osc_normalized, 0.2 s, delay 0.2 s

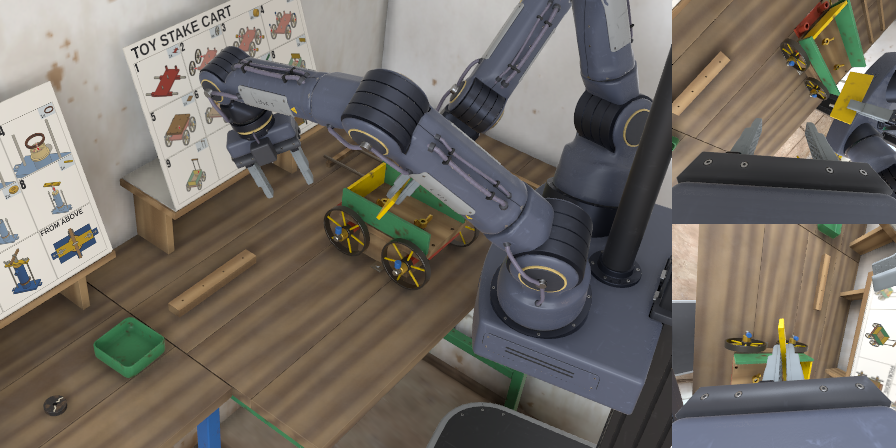R 347 88 1030, 45 14 -88, 89 4 46, 6. L 504 194 1061, -37 -21 -91, -78 -45 42, 62. Base. Camera -66 1248 1967, 32 -70 -64, -89 -45 6

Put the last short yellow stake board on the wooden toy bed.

[-0.163, -0.160, -0.127, -0.028, 0.241, -0.143, 1.00, 0.000, 0.000, 0.000, 0.000, 0.000, 0.000, -0.12, 0.000, 0.000, 0.000]
